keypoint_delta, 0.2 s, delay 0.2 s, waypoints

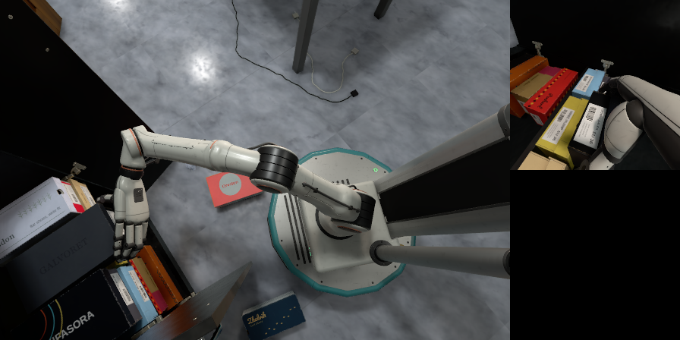R -470 865 44, -75 43 -50, 56 1 -83, 136, tips 21 -34 164, 30 167 164, 6 167 166, -18 169 160, -39 161 135. Base. Camera 1468, -3 97 26, 100 3 0

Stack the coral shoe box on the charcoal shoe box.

R525500518499499500499498500t500500499i500499500m500500500r500499501l499503497 B500500500
